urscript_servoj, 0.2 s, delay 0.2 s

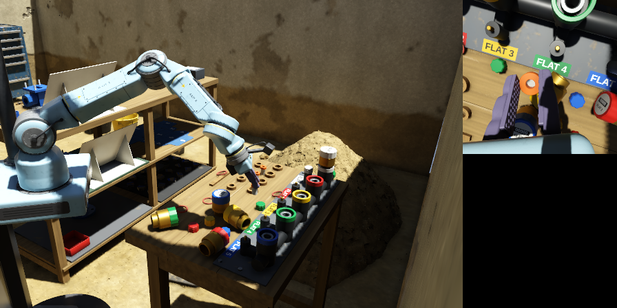R joints -7 62 -63 88 -74 -58 -50, 673 -292 151, 50 -17 -85, -32 -95 0, 22. Torso joints 584. Base. Camera 341 -1201 674, 25 88 -41, 97 -26 3
servoj([-0.1252, 1.0863, -1.1031, 1.5340, -1.2928, -1.0186, -0.8767])
rq_move(178)
set_torso([0.584])
set_base([0.000, 0.000, 0.0000])

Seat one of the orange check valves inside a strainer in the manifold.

servoj([0.0811, 1.1818, -1.0682, 1.1900, -1.3796, -1.0734, -0.6672])
rq_move(183)
set_base([0.000, 0.000, -0.0004])
